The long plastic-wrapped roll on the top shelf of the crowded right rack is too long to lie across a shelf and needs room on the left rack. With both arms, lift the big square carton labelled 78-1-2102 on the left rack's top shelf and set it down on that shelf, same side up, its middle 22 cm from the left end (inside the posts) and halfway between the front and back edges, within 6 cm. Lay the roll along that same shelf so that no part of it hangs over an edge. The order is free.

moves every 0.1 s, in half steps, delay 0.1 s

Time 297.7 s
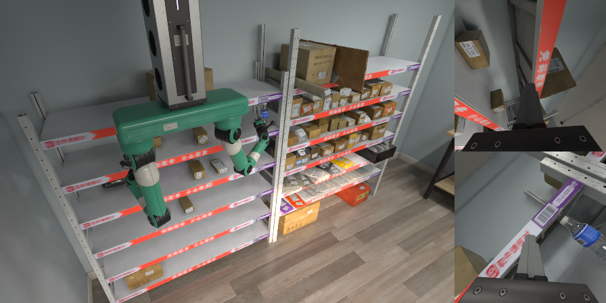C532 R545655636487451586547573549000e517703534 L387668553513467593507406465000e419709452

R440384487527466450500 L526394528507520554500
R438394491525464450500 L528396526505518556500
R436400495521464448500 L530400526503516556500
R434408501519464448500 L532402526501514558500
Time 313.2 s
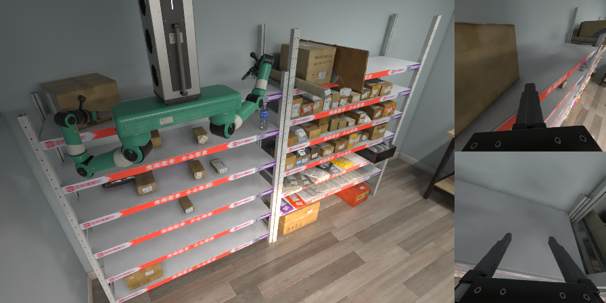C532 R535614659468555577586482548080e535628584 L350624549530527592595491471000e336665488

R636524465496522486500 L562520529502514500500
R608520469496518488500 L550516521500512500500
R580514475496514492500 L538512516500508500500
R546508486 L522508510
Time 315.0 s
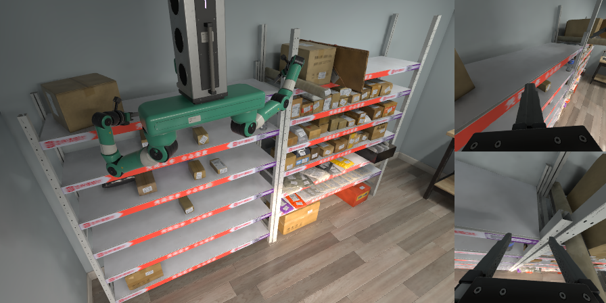C532 R586619656482560578589476539080e572627579 L390628553535526590594492466000e371671495

B471440509
B472443508
B475449508
B479456507
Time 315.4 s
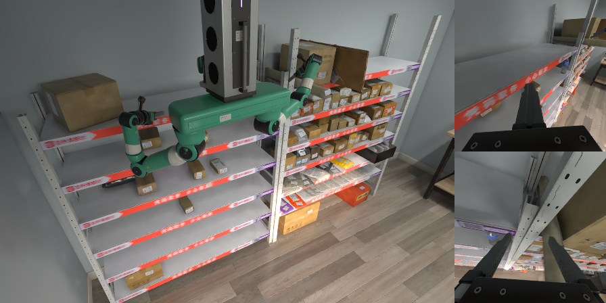C532 R610619661480560577588476541080e599627584 L417628553533526591594491468000e399671494

B483464506
B487473504
B492484502
hold
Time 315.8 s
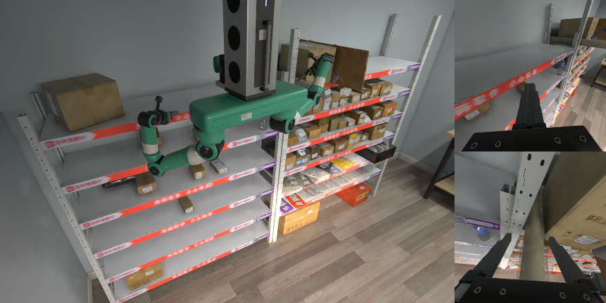C532 R625619665478560577587476543080e615627588 L434628553531526591595491470000e417671494

hold
R512522504494502498500 B500500500
R524544512488502494500
R526568526484504490500
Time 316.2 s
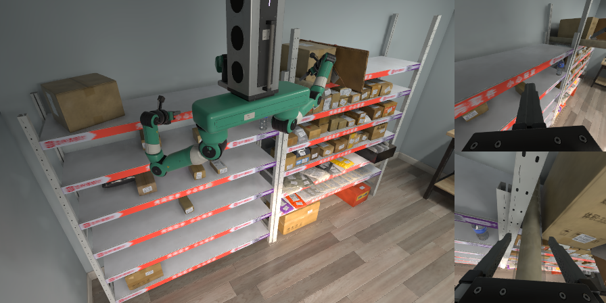C532 R627619665478560577587477543080e616627588 L435628553531526591595492470000e418671494

R518580540480504488500
R508576544482506488500
R502564544484506490500
R500552536488504492500
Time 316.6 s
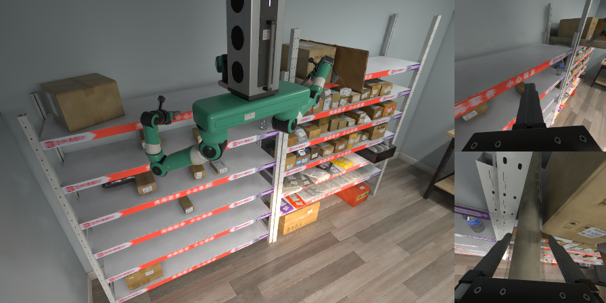C532 R630631670483569570587477544080e614626590 L435628553531526591595492470000e419671494

R500538528492504492500
R502520520
hold
hold
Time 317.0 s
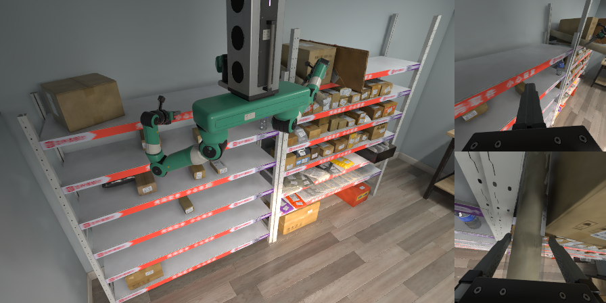C532 R630638675486574566587477544080e610624592 L435628553531526591595492470000e419671494

hold
hold
R502492506
R502486506
R500480508
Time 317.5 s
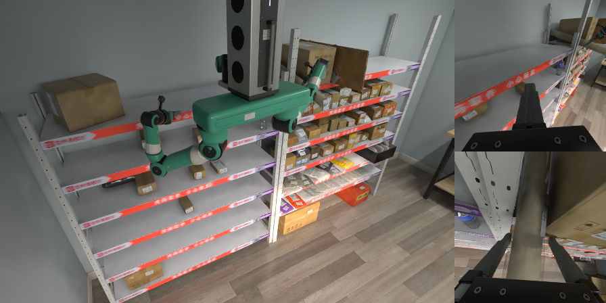C532 R630638675487574566587477544080e610623592 L435628553531526591595492470000e419671494

R498476508
R496478508
R494482504
R492488500500500500500
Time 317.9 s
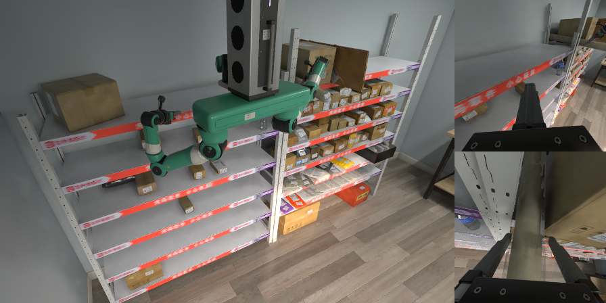C532 R629635676487574566587476543080e609619592 L436628553531526591595492470000e419671494

R490494494
R492498494
hold
hold
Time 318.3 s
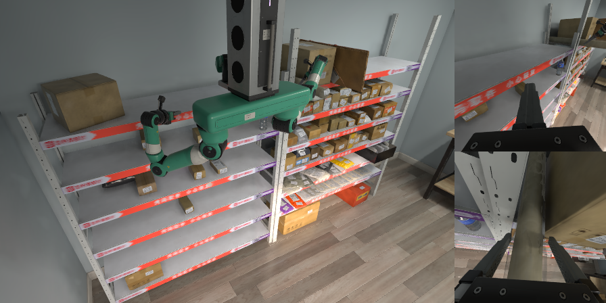C532 R628634676488574566587476543080e609620592 L436628553531526591595492470000e419671494

hold
hold
R498506500500502500500
R498512498
R500518498500504500500
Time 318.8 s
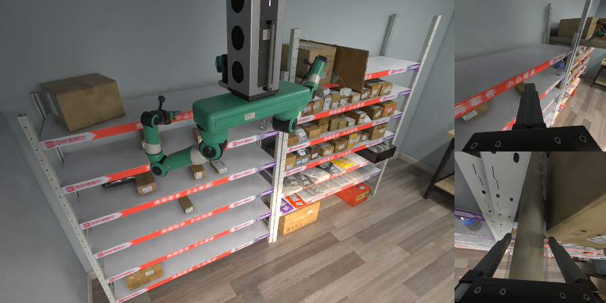C532 R628634676488574566587476543080e609621593 L436628553531526591595492470000e419671494

R504520500
R504520500
R504516502
hold
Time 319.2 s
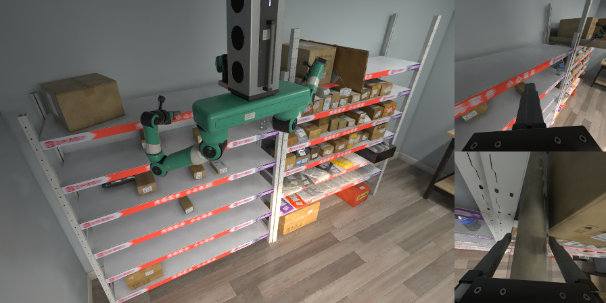C532 R628637675489574566588476542080e609626593 L436628553531526591595492470000e419671494

R502504500
hold
hold
hold
R500502502502500500460
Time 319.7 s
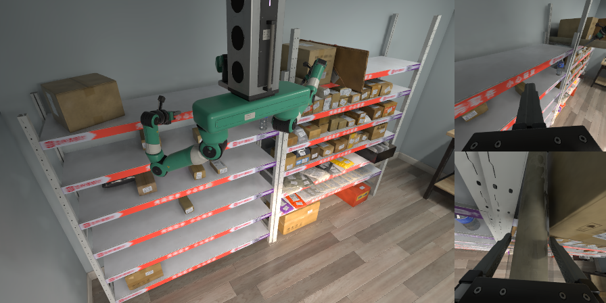C532 R628638675489574566588476542080e609627593 L436628553531526591595492470000e419671494

R500502502502500500460
R500502502500498500460
R498500502500498502490
R498498502500500502490
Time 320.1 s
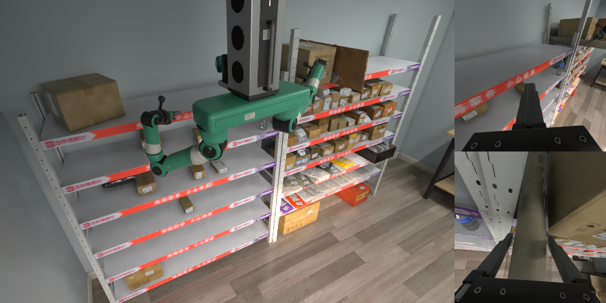C532 R629638676489574567587475542074e609627593 L436628553531526591595491470000e419671494

R498496500500500502490
R498486500502500500500
R498474502504500502500
R500458502506500502500
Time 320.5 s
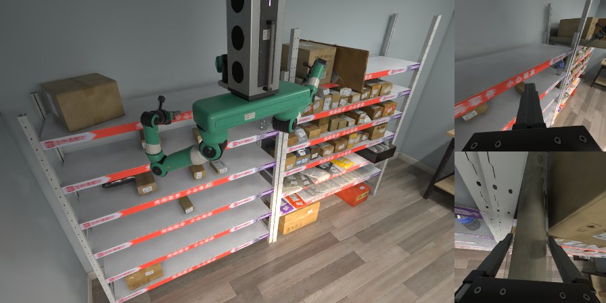C532 R628638675489574566588476542074e609626593 L436628553531526591595492470000e419671494

R502448504508500504500
R502454502508500504500
R502472500508500504500
hold
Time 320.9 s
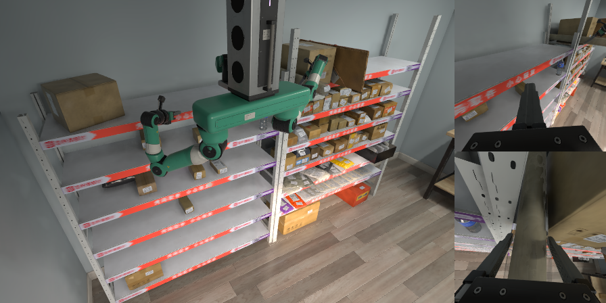C532 R628632676488573567588476542074e609620592 L436628553531526591595492470000e419671494

hold
R500494502
hold
hold
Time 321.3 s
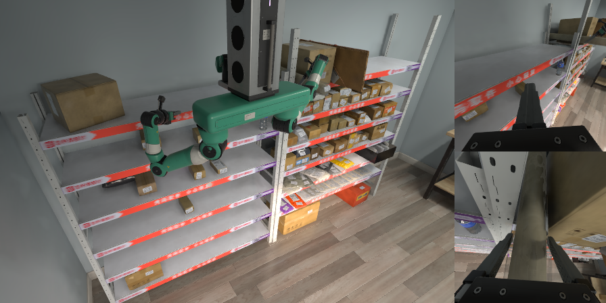C532 R628631675487572568588476541074e609620592 L436628553531526591595492470000e419671494

B499500500
B495501500
B489501500
R502496500504500502500 B482502500
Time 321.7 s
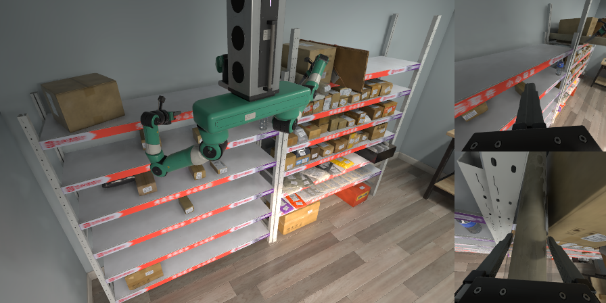C532 R629631674487572568588476541074e609620591 L436628552531526591595492470000e419671494

B476503500
B470504500
B465504500
B460505500
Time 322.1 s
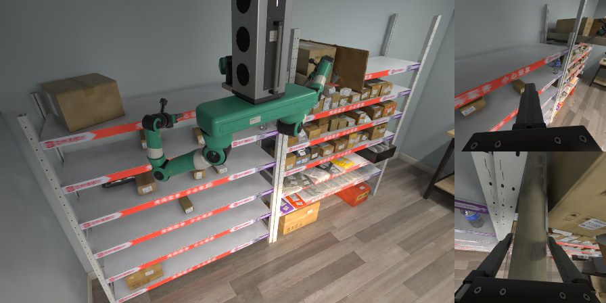C532 R633631664487572569588476541074e614620583 L441628542531526591595492470000e423671485

B455505500
R500496502 B450506501
B445506501
B441507500
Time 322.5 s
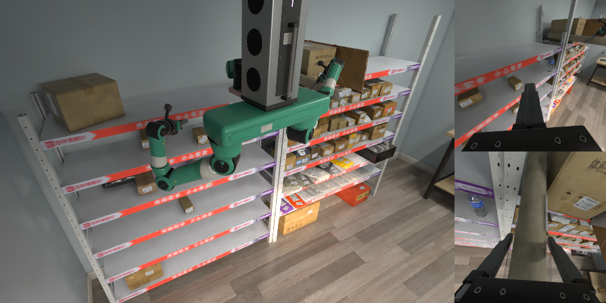C532 R642631647487572569588476541074e622620566 L449628524531526591595492470000e431671468

B437508500
B434508500
B432508500
B430508500
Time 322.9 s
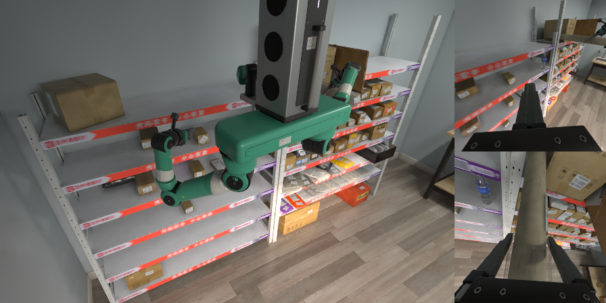C532 R653631622487572569588476541074e633620542 L461628500531527591595492470000e443671444

B427509501
B426509501
B425509500
B425509500
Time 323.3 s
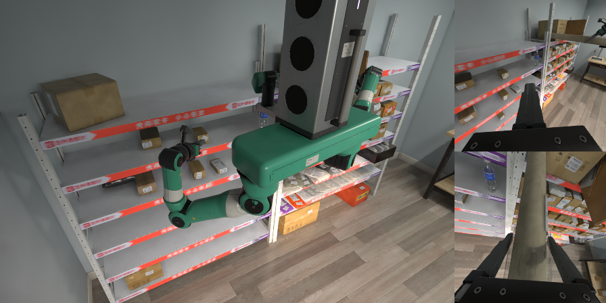C532 R667631595487572569588476542074e646620515 L475628472531527591595492470000e456671416

B425509500
B425509500
B426509500
B428509501
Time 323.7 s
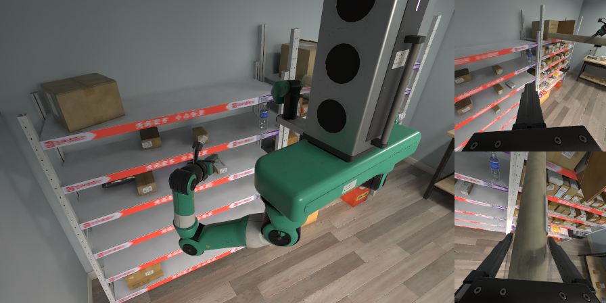C532 R681631566487572569588476541074e661620486 L489628443531527591595492470000e470671388

B430508501
B433508500
B436508500
B439508500
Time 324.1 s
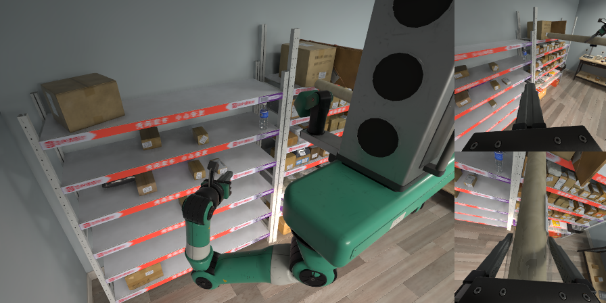C532 R693631539487572569588476542074e674620459 L501628416531526591595491470000e483671360

B443507500
B448506500
B452505500
B457505501
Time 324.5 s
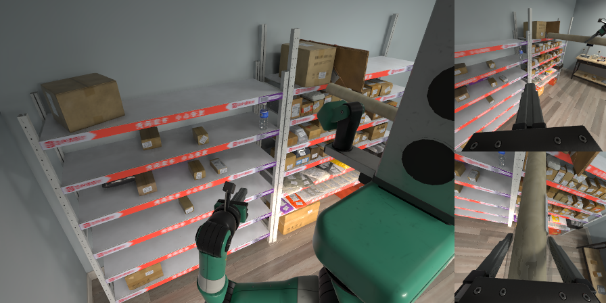C532 R704631518487572569588476542074e684620437 L512628395531526591595492471000e494671338

B462505501
B467504500
B473503500
B479502500
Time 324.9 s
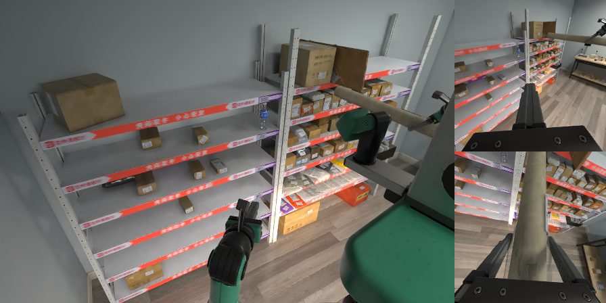C532 R710631504487572568588476542074e691620422 L519628381531526591595492471000e501671323

B485502500
B491501500
hold
B501497503
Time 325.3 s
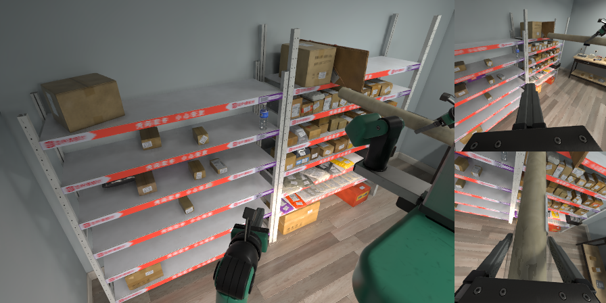C532 R713631499487572568588476542074e695620416 L521628375531526591595492471000e504671317

B503492508
B504485514
B505480519
B506475524
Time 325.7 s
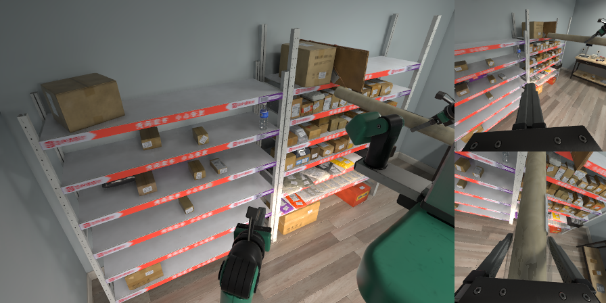C532 R711631505485572568586476544074e695620420 L522628376528526592596492473000e507671317

B507470529
B509465534
B511460538
B512456543
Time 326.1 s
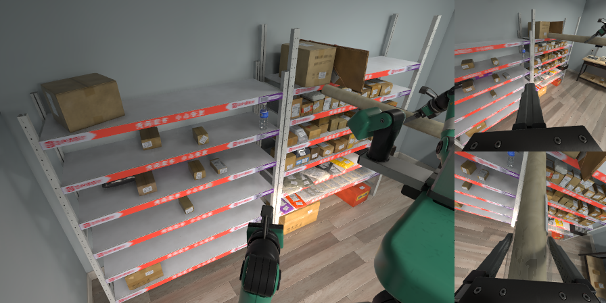C532 R703631524479572566582476552074e695620436 L527628378520526594598492482000e516671318

B513452547
B515448551
B516444555
R500494502504500502500 B517440558
